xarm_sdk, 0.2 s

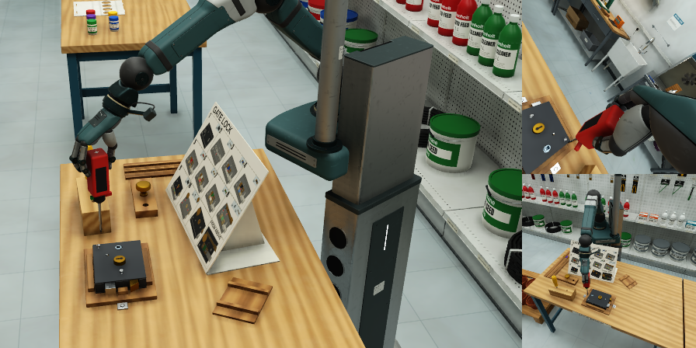R 209 655 261, 5 -2 -100, 17 99 -1, 36, tips 15 21 124, 23 72 125, 7 72 125. Base. Camera -1122 1404 1080, 63 -61 -48, -68 -73 3
arm.set_servo_cartesian([208.8, 654.9, 261.4, -179.5, 2.9, 170.1])
arm.set_gripper_position(321)
arm.move_thumb(15.2, 20.8, 124.3)
arm.move_index(23.5, 72.0, 125.2)
arm.move_middle(6.9, 72.0, 125.1)
base.move(0.0, 0.0, 0.0)

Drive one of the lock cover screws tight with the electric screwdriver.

arm.set_servo_cartesian([147.7, 670.4, 261.4, -179.4, 2.7, 175.1])
arm.set_gripper_position(190)
arm.move_thumb(17.3, 46.8, 117.3)
arm.move_index(21.9, 58.5, 122.1)
arm.move_middle(6.3, 58.5, 120.4)
base.move(-0.1, 0.0, 0.0)
